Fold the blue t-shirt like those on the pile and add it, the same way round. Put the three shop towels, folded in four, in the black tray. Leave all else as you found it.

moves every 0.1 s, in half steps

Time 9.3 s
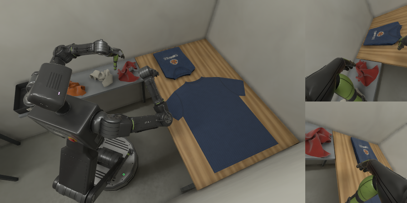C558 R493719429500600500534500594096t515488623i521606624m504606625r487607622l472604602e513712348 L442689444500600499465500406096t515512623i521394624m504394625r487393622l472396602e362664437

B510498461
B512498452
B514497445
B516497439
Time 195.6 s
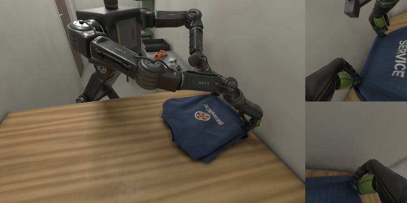C538 R603617364519598494594480472000t519542623i523557627m508549627r488547621l472550609e496559364 L585617418519598493408520533000t514453624i516438627m504441626r488452620l472447609e554538498

hold
hold
hold
hold
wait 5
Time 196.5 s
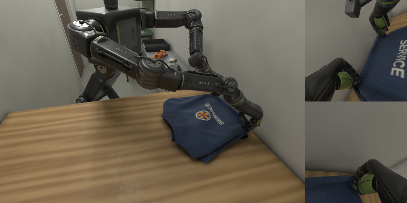C538 R604617364520598494594479472000t519542623i523557627m508549627r488547621l472550609e496560365 L586617419519598493408520533000t514453624i516438627m504441626r488452620l472447609e554538499

R490488498 L492488498
R484480497500500502500 L486480497502502502500
R478470493502500506500 L480470493502502504500
R472462491502500506500 L474464493502502506500e498470494
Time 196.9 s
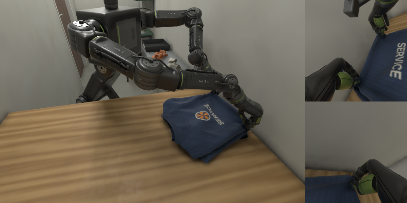C538 R601613363517598495594482472000t519542623i523557627m508549627r488547621l472550609e494558361 L583613418517598493408518534000t514453624i516438627m504441626r488452620l472447609e554536499

R466456489502502508500 L470458491504504508500
R463454488504502508500 L466456489504504508500
R463454488504500508500 L463456488504504508500
R461456488502500508500 L463456488504504506500
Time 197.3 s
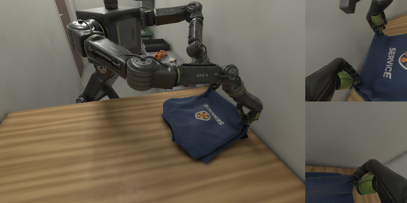C538 R594604361512599496595487471000t519542623i523557627m508549627r488547621l472550609e490553353 L576604415511599496408512537000t514453624i516438627m504441626r488452620l472447609e553529498

R462454490 L464456490502502504500
R460454490 L462456490
R460454490e473474467 L462458490e493472486
R459456488 L460456490e491468482
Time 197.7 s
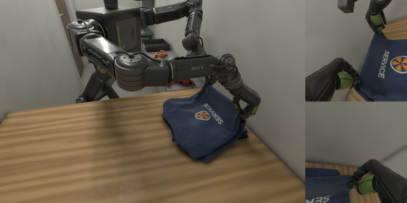C538 R585595358511599496595489471000t519542623i523557627m508549627r488547621l472550609e484548345 L568595413510599496408511538000t514453624i516438627m504441626r488452620l472447609e552523496

R459456488 L460458490
R459456488 L460458490
R460456490 L460458490
R458456490 L459460488
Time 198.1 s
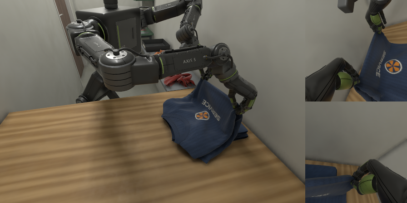C538 R578588356511599496595489471000t519542623i523557627m508549627r488547621l472550609e477544338 L561587410510599496408511538000t514453624i516438627m504441626r488452620l472447609e550517493

R458458490 L459460488
R457458488 L458460490
R458460490 L458460490
R458458490 L458462490e485472479
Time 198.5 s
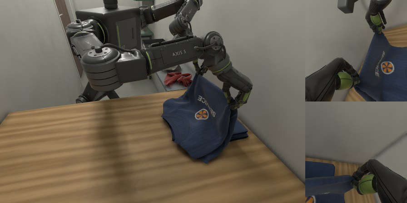C538 R568578353511599497595489471000t519542623i523557627m508549627r488547621l472550609e469541333 L551578407510599496408511538000t514453624i516438627m504441626r488452620l472447609e548513489

R458460490 L458462490
R456462490e467476483 L458462490
R456462490e465480483 L458464490
R456460490e467486485 L456464490
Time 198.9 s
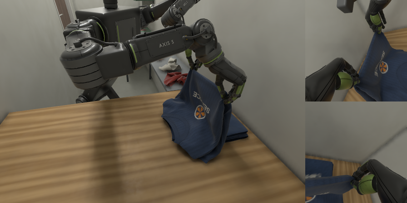C538 R559571350511599497595489471000t519542623i523557627m508549627r488547621l472550609e461537329 L542571404510599496408511538000t514453624i516438627m504441626r488452620l472447609e545507485

R456462490e463486486 L456464490
R456464490 L456466490
R454466490 L456466490
R454462490 L454466490
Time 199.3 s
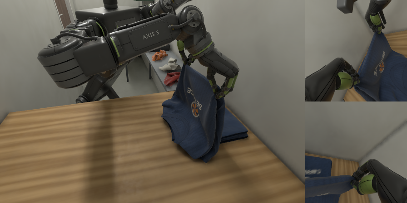C538 R550564347511599497595489471000t519542623i523557627m508549627r488547621l472550609e453534326 L532564401510599496408511538000t514453624i516438627m504441626r488452620l472447609e541502480

R454464490 L454466490
R452466490 L454468490
R452466490 L454468490
R452468490 L454468490
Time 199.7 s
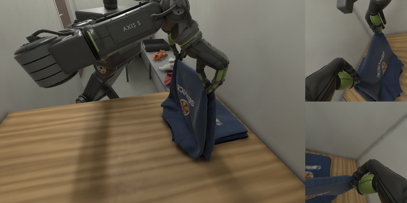C538 R540557344511599497595489470000t519542623i523557627m508549627r488547621l472550609e444533324 L522557398510599497408511538000t514453624i516438627m504441626r488452620l472447609e536498474

R456468492 L456472490
R460472494 L460476492
R468478495 L468480495
R478484497 L478484497
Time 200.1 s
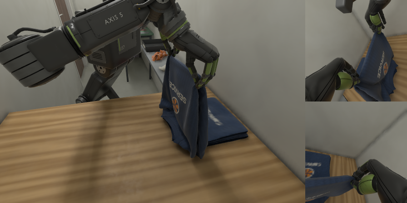C538 R532552342511599497595489471000t519542623i523557627m508549627r488547621l472550609e437532323 L515553396510599497408511538000t514453624i516438627m504441626r488452620l472447609e532495469

R488490499 L488490501
hold
L498498504
hold
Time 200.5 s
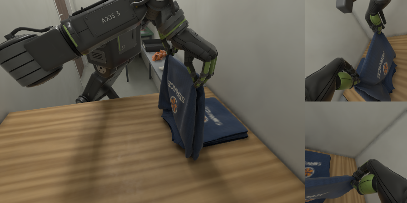C538 R531552341510599497595489471000t519542623i523557627m508549627r488547621l472550609e436532322 L514552396510599497408510538000t514453624i516438627m504441626r488452620l472447609e531494469

hold
hold
R498494502 L498496504e496492500
R498484504e498486500 L500486504e496482500
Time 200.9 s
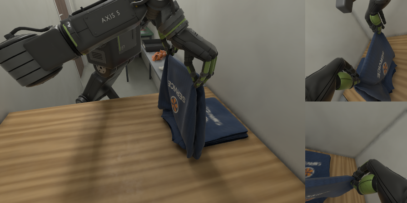C538 R531551341510599497595489471000t519542623i523557627m508549627r488547621l472550609e436532322 L514552396510599497408511538000t514453624i516438627m504441626r488452620l472447609e531493469

R498468504e498470500 L500470504e498470498
R500456504e498458500 L498456504e498460498
R500450502e500456500 L498450502e498456498
R498454502e500458500 L498454502e500458498
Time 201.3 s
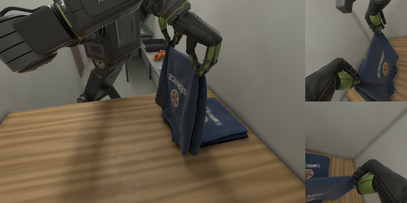C538 R531542341510599497595489471000t519542623i523557627m508549627r488547621l472550609e436523322 L514542396510599497408510538000t514453624i516438627m504441626r488452620l472447609e530485469

R498464502e498464500 L498466504e500464496
L498484504e500482496
hold
R498498504 L498498504
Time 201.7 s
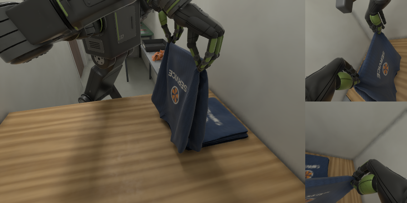C538 R531540341510599497595489471000t519542623i523557627m508549627r488547621l472550609e435519322 L514540396510599497408510538000t514453624i516438627m504441626r488452620l472447609e530481469

hold
hold
hold
hold
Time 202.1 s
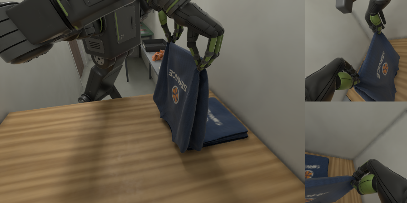C538 R531539342510599497595489471000t519542623i523557627m508549627r488547621l472550609e436519322 L514539396510599497408510538000t514453624i516438627m504441626r488452620l472447609e530481469

hold
hold
hold
hold
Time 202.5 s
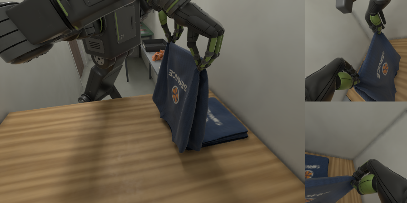C538 R531539342510599497595489471000t519542623i523557627m508549627r488547621l472550609e436519322 L514539396510599497408510538000t514453624i516438627m504441626r488452620l472447609e530481469

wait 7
R500496502 L500498504
R506496504 L504498506500498500500 B499500498
R512496507500498500500 L508498508 B498500496
R516496509500496500500 L510496508498496500500 B496499494
R522496511500496500500 L514496509 B494499492
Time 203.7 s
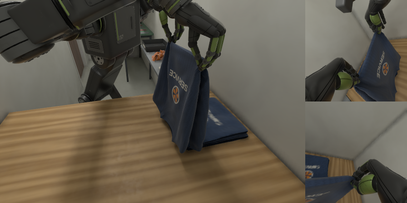C538 R532539342510599497595489471000t519542623i523557627m508549627r488547621l472550609e436518323 L514539396510599496408510537000t514453624i516438627m504441626r488452620l472447609e530481469

R527496513500496500500 L518498511500496498500 B493499489
R533498517500496500500 L523498513500494498500 B492499487
R541498518500494500500 L529498515500492500500 B491499486
R547498518500492500500 L535498517500492500500 B490499484
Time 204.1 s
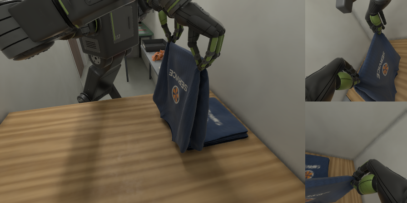C538 R532539342510599497595490471000t519542623i523557627m508549627r488547621l472550609e435518325 L514539396510599496408511537000t514453624i516438627m504441626r488452620l472447609e530482470

R551496520500492498500 L537498516500492500500 B489499482
R553496522500492498500 L539496518500492500500 B488498481
R555496524500492498500 L539496518500492500500 B487498480
R559496524500492500500 L541498520500492500500 B486498479
